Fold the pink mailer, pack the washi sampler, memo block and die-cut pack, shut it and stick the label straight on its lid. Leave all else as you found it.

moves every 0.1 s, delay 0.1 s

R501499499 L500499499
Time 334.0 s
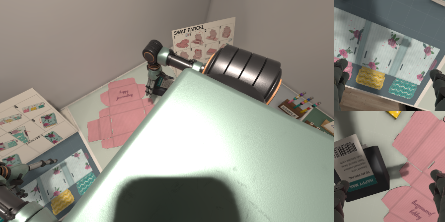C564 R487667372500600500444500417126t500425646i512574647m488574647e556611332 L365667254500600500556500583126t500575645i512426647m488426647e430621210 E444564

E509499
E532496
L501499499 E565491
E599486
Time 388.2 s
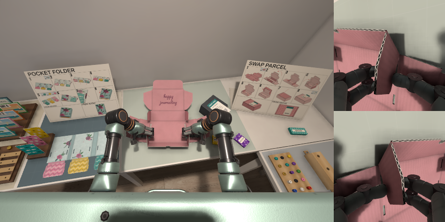C556 R528680328452588504412452500006t500488627i512511631m488510632e555633246 L477680328548588502412548502006t500513627i512489631m488491632e448632247 E500556

R501486501498500500500i500510500m500512499 L500486500498500499500t500511501m500488499
R501477506497500500500t500494502m500507499 L499478506497500500500t500506501
R502471509 L498471510
R502470510i500501500 L498470510499500500500
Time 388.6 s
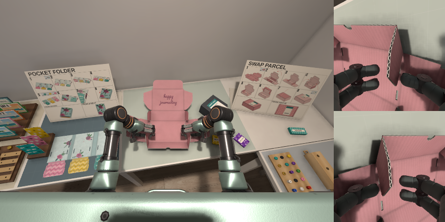C556 R529675329452588501412452501030t500476630i512522631m488523631e556632249 L476675329548588500412548501030t500525629i512478631m488477631e448632250 E500556

R502474508 L498474507
R501481504 L499481504
L499491501
R500498500 L500497500
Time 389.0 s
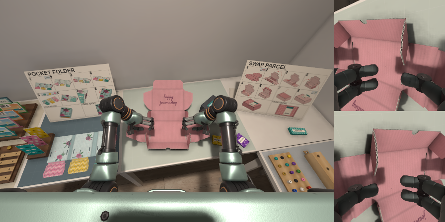C556 R529665332452588501412452501031t500476630i512523631m488524631e556631254 L476665333548588500412548501031t500525630i512476631m488476631e447631255 E500556

hold
hold
hold
hold
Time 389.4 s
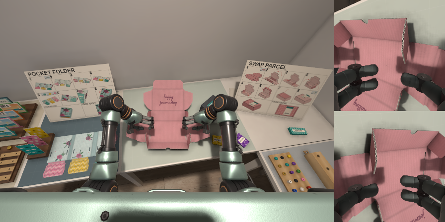C556 R529664332452588501412452501031t500476630i512523631m488524631e556631254 L476664333548588500412548501031t500525630i512476631m488476631e447631256 E500556

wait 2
Lt500502502i500498502m500498502
Lt500512511i500488510m500488510
Lt500529517i500469517m500469517
Lt500539514i500461514m500461514
Lt500535507i500465507m500466507
hold
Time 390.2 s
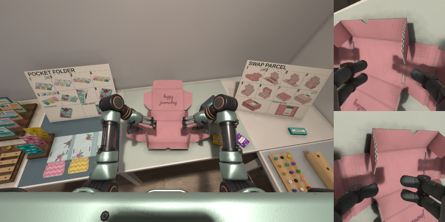C556 R529664332452588501412452501031t500476630i512523631m488524631e556631254 L476664333548588500412548501083t500550646i512450647m488450647e447631255 E500556

Lt500513498i500488498m500487498
Li500494499m500493499
hold
Rt500499500
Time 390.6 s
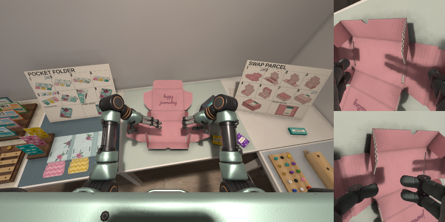C556 R529664332452588501412452501031t500476630i512523631m488524631e556631254 L476664333548588500412548501126t500573646i512428647m488427647e447631255 E500556

Rt500494506i500506506m500506506
Rt500479515i500522515m500521515
Rt500462516i500539516m500539516
Rt500460511i500543510m500543510
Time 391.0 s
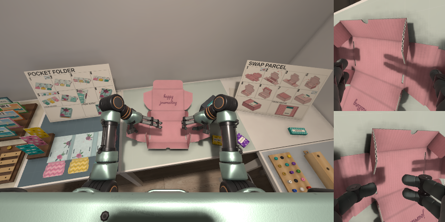C556 R529664332452588501412452501044t500469636i512530637m488530637e556631254 L476664333548588500412548501126t500575645i512426647m488426647e447631255 E500556

Rt500472503m500530502
Rt500483499i500516499m500515499
Rt500492498i500505499m500505499
hold
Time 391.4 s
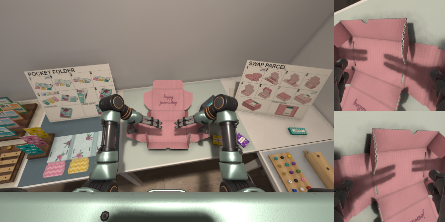C556 R529664332452588501412452501126t500429647i512572647m488572647e556631254 L476664333548588500412548501126t500575645i512426647m488426647e447631255 E500556

R500499499500500501500t500503500i500496500m500496500 L500499500500499499500t500495500i500504500m500505500
R499496496501505505500t500512500i500488500m500488500 L499495505501491493500t500487500i500512500m500512500
R499492493501511508500 L498492511501483487500
R498489490501514510500t500510499i500490499m500490499 L497490512502478484500t500489500i500510499m500510499
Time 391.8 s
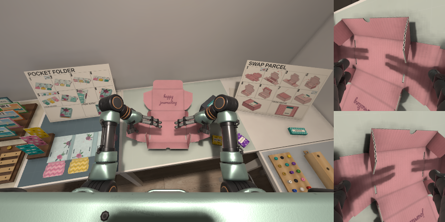C556 R529664332449586502414449503122t500430646i512569647m488569647e558632253 L476664334552586502414552497122t500570646i512431647m488431647e445631255 E500556

R498488490501514511500t500507499i500490499m500490499 L497489513502477483500t500493500i500510499m500510499
R498489491501514511500t500505500i500489500m500489500 L498489513502477482500t500494500i500511500m500511500
R498490491501514511500t500505500i500488500m500488500 L499490514502477482500t500495500i500512500m500512500
R498490491501513511500t500506500i500488500m500488500 L499492514502478483500t500495500i500512500m500513500
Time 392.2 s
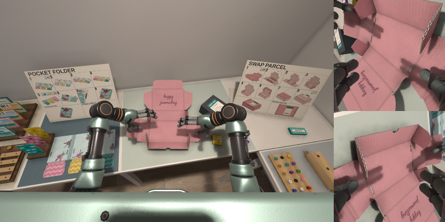C556 R528659329439578515425437519097t500441646i512555646m488555646e564633243 L475659341566571523434570473097t500558646i512444646m488444646e435632249 E500556

R498490491501513511500t500507500i500488500m500488500 L500493514503478483500t500494500i500512500m500512500
R498490491501514511500t500508500i500488500m500488500 L502494513503477483500t500492500i500512500m500512500
R498491490502514511500t500508500i500488500m500488500 L503495513500478484500t500491500i500512500m500512500
R498491490502514511500t500509500i500488500m500488500 L503496511491482486500t500491500i500512500m500512500
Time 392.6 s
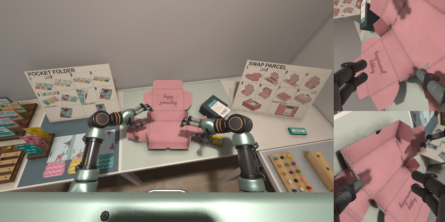C556 R527655326432568529440426531076t500448646i512542647m488542647e570633232 L475656347571553547464584459076t500552646i512458647m488458647e432633240 E500556

R498493490501514511500t500509500i500488500m500488500 L502497510482487488500t500491500i500512500m500512500
R497495491501514510500t500509500i500488500m500488500 L502497509477490490500t500491500i500512500m500512500
R496496491501514510500t500511500i500488500m500488500 L502498510476490490500t500489500i500512500m500512500
R496496490501514511500t500512500i500495500m500495500 L503498509475490490500t500488500i500512500m500512500
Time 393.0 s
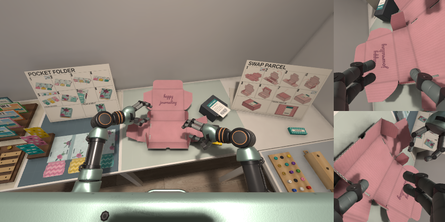C556 R526652323430556544459418540052t500459646i512528647m488528647e571630219 L476655352569552551490576436052t500541646i512472647m488472647e434633243 E500556

R496497490501513510500t500512500i500495500m500495500 L503499507476491490500t500488500i500512500m500511500
R495500487495510508500t500513500i500496500m500496500 L503498507476491489500t500488500i500505500m500505500
R494502484489507507500t500504500i500498500m500498500 L503499508475491489500t500487500i500505500m500505500
R493506483485505506500t500508497i500492498m500492498 L503500509475491489500t500487500
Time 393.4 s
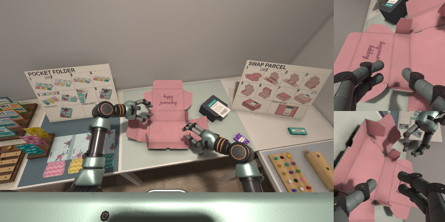C556 R524651319432548556479414547031t500472646i512521647m488521647e567627207 L478655356571558541510549414026t500527646i512484647m488484647e435632253 E500556

R492510483484505506500t500504500i500499500m500499500 L504501509476490490500t500494498i500507498m500507498
R491514482484504506500t500508498i500495499m500495499 L504501509476490490500t500497500i500501500m500501500
R491516481484504506500t500516495i500489496m500489496 L504500508476491490500t500494498i500504499m500504499
R492516482484504505500t500501500i500499500m500499500 L503501508476491490500t500485495i500509497m500509497
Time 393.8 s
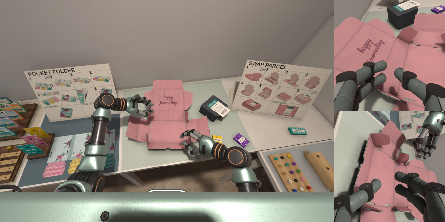C556 R521656312431553550490426566020t500479645i512517646m488517646e562626203 L480656359575559530527513405011t500517645i512489646m488489646e436629263 E500556

R492517483485504505500t500497502i500504501m500504501 L504501509476490489500t500499500i500501500m500500499
R492519487493503504500 L504501509476490489500i500496501m500496501
R493520492501502503500 L504501508476491490500t500507503
R495519496507501501500 L503501508476491490500
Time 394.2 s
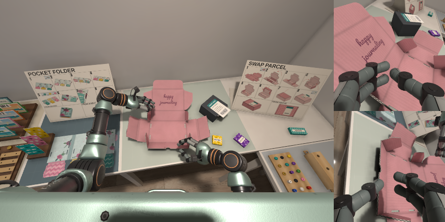C556 R517663305430556543499439579017t500482645i512516646m488516646e556625201 L481656363580556520539475411003t500511644i512491645m488491645e435626272 E500556

R497517498509500500500 L503501508476490490500
R497514500509500500500 L504502508476490490500
R497511501507500500500 L504502508477491490500
R498510503505500500500 L503500505486495494500
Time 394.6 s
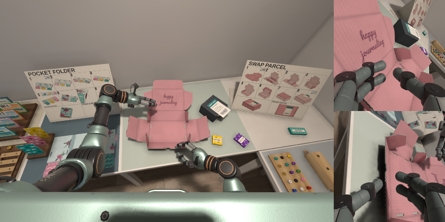C556 R516671305430551550501431572020t500481646i512518646m488518646e554624198 L483657367586550512544441432011t500514645i512487646m488487646e435621280 E500556

R498510506503500500500 L501499501495498498500
R498510508503500500500
R498509508503500500500
R498509508503500500500
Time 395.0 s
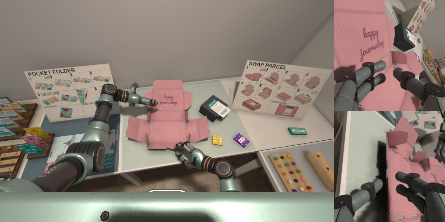C556 R515675307430548552501427568020t500481646i512518646m488518646e553625200 L484658368588546510543430443011t500515645i512487646m488487646e435619283 E500556

R498509508t500505500i500496500m500497500
R499507507501500500500m500496500
R500505505t500505500i500496500m500496500
R500503504t500505500i500495500m500496500 L500499499
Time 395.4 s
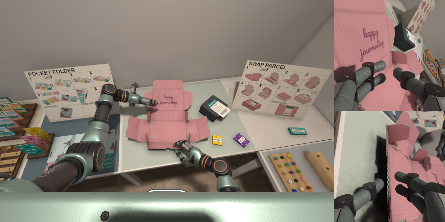C556 R514679311429546554501425566015t500484646i512516646m488516646e553626204 L484658368588546510543430443011t500515645i512487646m488487646e435619283 E500556

R500503503t500505500m500496500
Rt500505500i500496500m500496500
Rt500505500i500495500m500496500
Rt500505500m500496500
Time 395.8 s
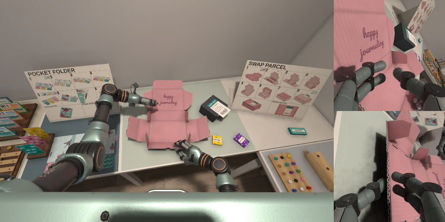C556 R514680313429546554501425566005t500489646i512511646m488512646e553627206 L484658368588546510543430443011t500515645i512487646m488487646e435619283 E500556

Rt500504500i500495500m500496500
Rt500500499i500500499m500495500
Rt500507497i500495498m500496498
R500500500t500518490i500487493m500489494
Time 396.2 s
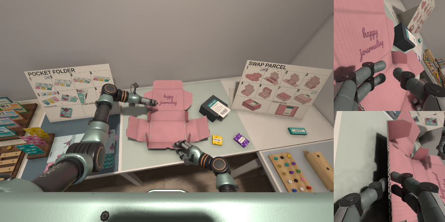C556 R514680313430546554501425566001t500491646i512509647m488508647e553627206 L484658368588546510543430443011t500515645i512487646m488487646e435619283 E500556

Rt500527484i500480490m500482490
Rt500528482i500478489m500479489
R500498499498500500500i500478489
R500496502489500500500
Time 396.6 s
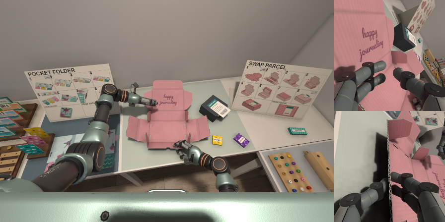C556 R514680313430546554501425566000t500494645i512508646m488508646e553627206 L484658368588546510543430443011t500515645i512487646m488487646e435619283 E500556

R500493506478500500500
R500492510471500500500
R501493511469500500500
R501495511469500499500
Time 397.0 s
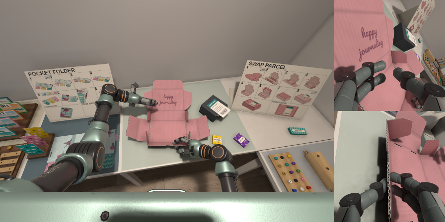C556 R514678316429560537501449586000t500494645i512507646m488508646e553630214 L484658368588546510543430443011t500515645i512487646m488487646e435619283 E500556

R501496510468500499500
R500496511469500500500
R500497511469500500500i500481490m500478488
R500498512469500500500
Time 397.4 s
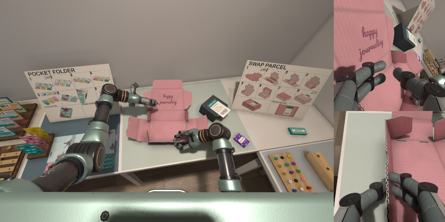C556 R514677320429570507501491600000t500494645i512506646m488509646e554633233 L484658368588546510543430443011t500515645i512487646m488487646e435619283 E500556

R500499511471500500500
R500500506480500500500
hold
R500500498
